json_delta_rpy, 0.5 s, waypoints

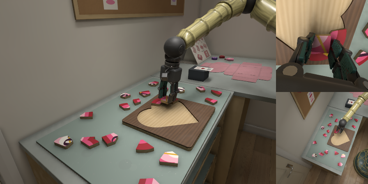R 668 -149 71, 12 -3 -99, 95 -30 12, 45. Camera 409 547 417, 47 -78 -40, -86 -50 -4

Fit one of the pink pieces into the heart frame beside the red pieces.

{"arm": {"position": {"x": 0.5, "y": -0.7, "z": -12.7}, "rotation": {"roll": -0.1, "pitch": 0.5, "yaw": 0.5}, "grip": 0.31}}
